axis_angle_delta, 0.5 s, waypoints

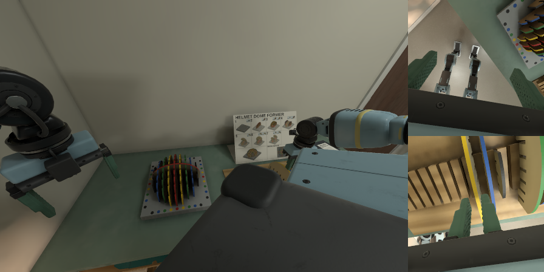R 103 -657 156, 0 0 -100, -62 -78 0, 16. L 431 -31 358, 0 0 -100, 0 -100 0, 110. Base. Head -49 34. Camera 115 -66 624, 54 -62 -56, -75 -66 0

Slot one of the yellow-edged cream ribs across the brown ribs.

right position: -0.1 -0.1 -0.7; rotation: -0.58 0.36 0.73 0.2
left position: 0.0 0.0 0.0
base: 0.0 0.0 0.0
head: 0.0 0.5
